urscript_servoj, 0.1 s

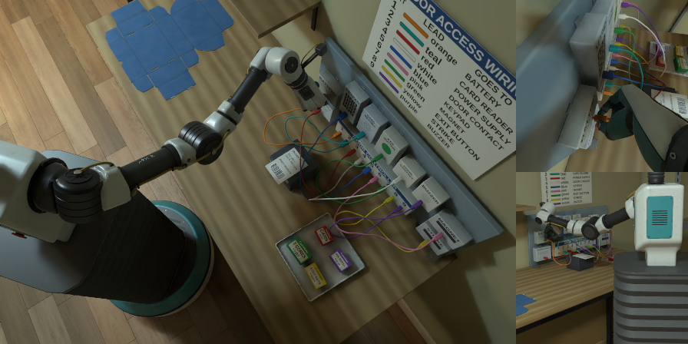R joints 54 29 47 -13 -89 127, 562 -615 167, 55 -18 -82, -67 -67 -31, 0, tips 10 39 123, 16 59 126, 7 45 63, -10 43 56, -22 42 51. Torso joints 387. Base. Camera -108 -664 1216, 33 15 -93, 29 -95 -5
servoj([0.9445, 0.5014, 0.8233, -0.2274, -1.5548, 2.2142])
rq_move(255)
set_thumb([0.010, 0.039, 0.123])
set_index([0.016, 0.059, 0.126])
set_middle([0.007, 0.045, 0.063])
set_ring([-0.010, 0.043, 0.056])
set_little([-0.022, 0.042, 0.051])
set_torso([0.387])
set_base([0.000, 0.000, 0.0000])

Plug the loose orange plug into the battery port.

servoj([0.9726, 0.4934, 0.7751, -0.2394, -1.5217, 2.2192])
set_thumb([0.020, 0.071, 0.106])
set_index([0.023, 0.023, 0.106])
set_little([-0.021, 0.041, 0.052])
set_base([0.000, 0.000, 0.0005])
